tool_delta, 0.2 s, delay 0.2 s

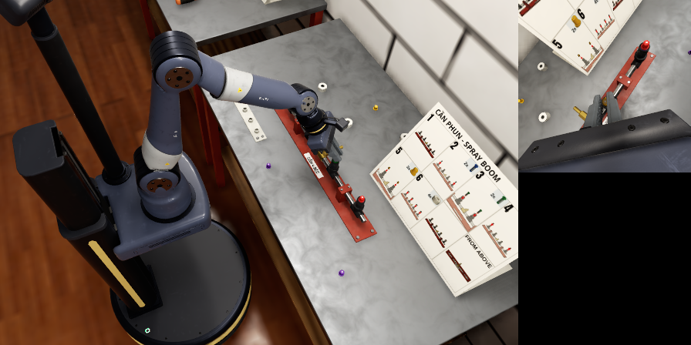R 218 989 699, 52 84 -16, -28 0 -96, 11. Base. Camera 1130, 0 84 54, 100 0 0

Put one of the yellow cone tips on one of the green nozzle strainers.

R494500509500500500497 B500500500
